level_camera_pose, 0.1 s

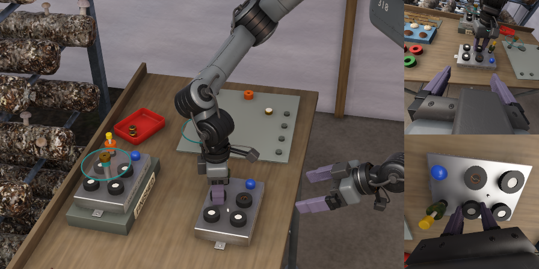R -9 1053 1117, 0 100 0, 2 0 -100, 39. L 194 949 1004, -81 50 30, 35 0 94, 94. Base. Camera 1111, -3 61 79, 100 5 0
R498763529500600500502500400039 L549737501419550530535500594094 B500500500

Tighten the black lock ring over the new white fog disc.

R498763530501600500461500408051
